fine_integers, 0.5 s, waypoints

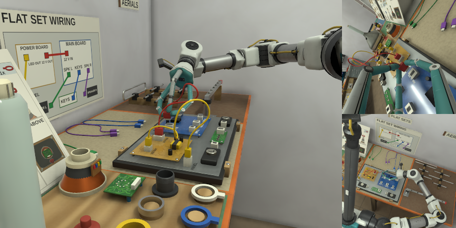R 569 -29 827, -5 87 -49, 6 -49 -87, 12, tips 0 -5 200, 20 11 201, -8 4 200. Base. Camera 315 671 1042, 32 -90 -29, -94 -34 1
56943,-2922,82737,-20801,-906,171,1227,0,-549,19987,2040,1089,20094,-786,437,20034,0,0,0

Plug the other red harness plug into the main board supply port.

56635,-3931,82350,-19769,-1165,-106,0,0,-304,19945,250,204,19542,845,530,19494,-5,-3,-1
